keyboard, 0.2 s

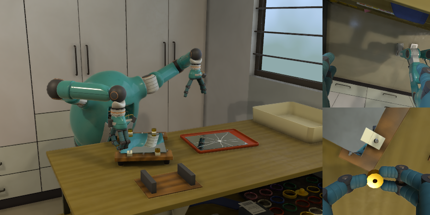R -178 551 1413, 0 100 -1, 59 -1 -81, 16, tips 0 -20 129, 12 12 131, -12 13 131. L 203 469 2120, 0 100 1, -79 0 -61, 126, tips 0 75 145, 12 -74 147, -12 -74 147. Base. Camera 640, 0 26 97, 100 0 0

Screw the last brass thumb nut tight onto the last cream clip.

R> d15 f2 w6 q7 x15
